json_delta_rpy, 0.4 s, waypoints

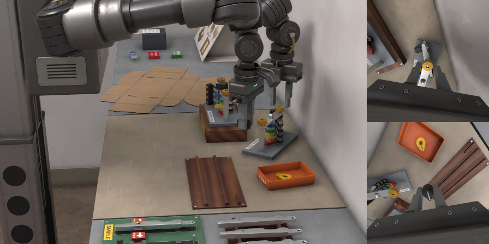R 500 -127 137, -1 0 -100, -58 -82 0, 26. L 628 58 123, 0 0 -100, 83 -56 1, 35. Base. Camera 269 -1597 730, 4 93 -37, 100 -5 -2

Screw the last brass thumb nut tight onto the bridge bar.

{"right": {"position": {"x": 59.1, "y": 86.1, "z": 1.5}, "grip": 0.00}, "left": {"position": {"x": -36.4, "y": 83.9, "z": 17.0}, "rotation": {"roll": 0.0, "pitch": 0.1, "yaw": 0.1}}, "base": {"forward": -0.1, "left": 0.0, "turn_left": 0.0}}
